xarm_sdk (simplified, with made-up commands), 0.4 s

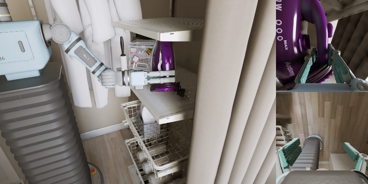R 554 -210 26, 0 0 -100, 0 -100 0, 120. L 414 579 109, 32 95 0, 91 -31 26, 30. Camera 924 269 348, -84 30 -46, 36 93 -5
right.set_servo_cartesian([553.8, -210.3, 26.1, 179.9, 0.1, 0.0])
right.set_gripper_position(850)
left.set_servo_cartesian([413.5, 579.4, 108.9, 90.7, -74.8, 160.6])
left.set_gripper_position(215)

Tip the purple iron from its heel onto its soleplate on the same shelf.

right.set_servo_cartesian([553.0, -211.6, 26.1, 180.0, 0.1, 0.0])
left.set_servo_cartesian([415.5, 601.9, 139.9, 89.9, -58.8, 166.5])
left.set_gripper_position(1)
